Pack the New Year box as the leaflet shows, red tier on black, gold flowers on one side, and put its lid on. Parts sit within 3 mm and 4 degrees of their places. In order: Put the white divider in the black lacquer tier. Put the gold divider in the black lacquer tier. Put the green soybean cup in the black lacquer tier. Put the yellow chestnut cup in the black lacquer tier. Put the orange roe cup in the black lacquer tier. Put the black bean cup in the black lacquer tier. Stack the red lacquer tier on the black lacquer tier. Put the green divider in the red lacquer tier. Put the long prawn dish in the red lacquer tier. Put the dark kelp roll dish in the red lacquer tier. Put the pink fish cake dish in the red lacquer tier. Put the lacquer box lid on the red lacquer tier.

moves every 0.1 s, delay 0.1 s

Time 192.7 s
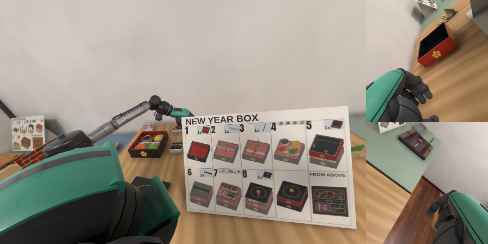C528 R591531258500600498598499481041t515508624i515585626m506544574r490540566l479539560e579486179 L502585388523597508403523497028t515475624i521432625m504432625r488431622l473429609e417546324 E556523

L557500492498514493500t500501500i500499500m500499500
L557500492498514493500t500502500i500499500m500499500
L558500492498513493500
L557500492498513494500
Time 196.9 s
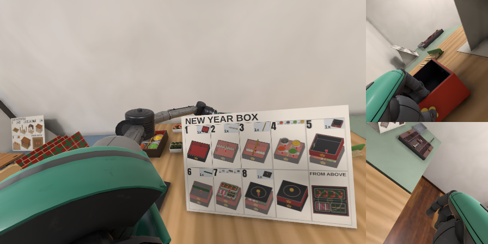C528 R591530258500600498598499481041t515508624i515585626m506544574r490540566l479539560e579486179 L555597380543589485417545533002t516463625i522444626m504447625r488449622l472448609e457546343 E556523

L500499499t503468484m501507496r501506497
Ll501503499
Lt500468484m501506497r501505498l501502499
hold
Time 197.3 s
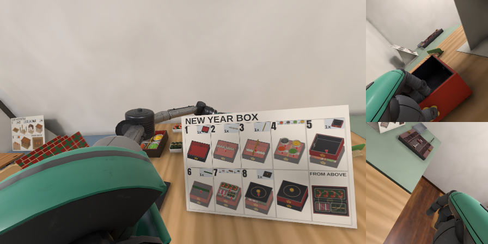C528 R590530258500600498598499481041t515508624i515585626m506544574r490540566l479539560e579486179 L554597380542589485417545533001t518463624i527446625m504448624r488450622l473448609e457546343 E556523

Li492518492
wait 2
L500498499
hold
Lt499468484i493519491m500505497r500506497l502502499
